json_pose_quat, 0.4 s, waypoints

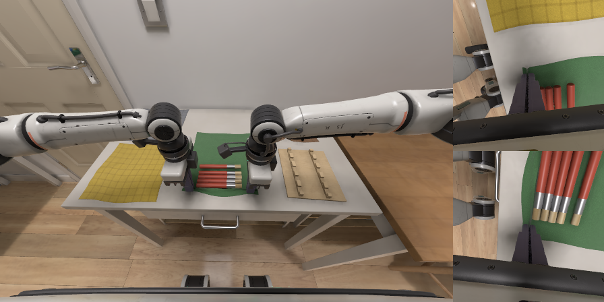R 385 -76 814, 0 0 -100, 100 -2 0, 2. L 391 122 814, -1 0 -100, 100 -2 -1, 2. Base. Head 0 48. Camera 148 0 1258, 67 0 -74, 0 -100 0
{"right": {"position": [0.385, -0.076, 0.814], "rotation": [0.000, -0.714, -0.700, -0.003], "gripper": 0.002}, "left": {"position": [0.391, 0.122, 0.814], "rotation": [0.000, -0.713, -0.701, 0.003], "gripper": 0.002}, "base": [0.000, 0.000, 0.000], "head": [0.002, 0.839]}

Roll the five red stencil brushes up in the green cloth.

{"right": {"rotation": [0.002, -0.714, -0.700, -0.002], "gripper": 0.001}, "left": {"position": [0.392, 0.122, 0.813], "rotation": [0.000, -0.712, -0.702, 0.004], "gripper": 0.000}}
